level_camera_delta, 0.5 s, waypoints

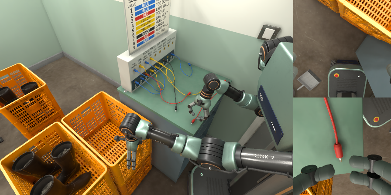R 268 774 585, -20 96 -21, 70 -1 -71, 18, tips 0 -18 129, 12 17 131, -12 17 131. L -72 777 377, 0 100 0, 17 0 99, 126, tips 0 75 145, 12 -74 147, -12 -74 147. Base. Camera 823, -1 72 69, 100 2 0

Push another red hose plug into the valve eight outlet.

R498545503500500500501t500500500i500500500m500500500 L501499501500500500500 B500500500
